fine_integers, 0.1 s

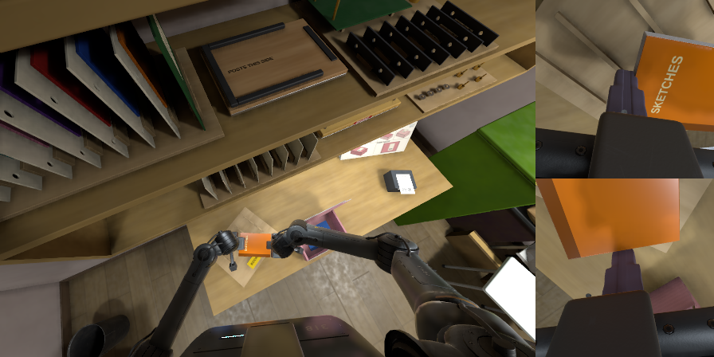R 224 -34 109, 2 13 -99, 99 -12 1, 0. L 245 134 113, -1 -4 -100, -11 -99 4, 0. Base. Head -5 69. Camera 216 -5 1007, 36 -3 -93, -9 -100 0
22370,-3446,10863,-22905,-20238,-1559,0,24541,13441,11252,30936,-1681,-63,0,0,0,0,-875,12001

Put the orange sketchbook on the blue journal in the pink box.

20588,-3427,11484,-21269,-21902,-1407,14,20137,11011,11558,30538,472,32,12,-8,9,0,-870,11997
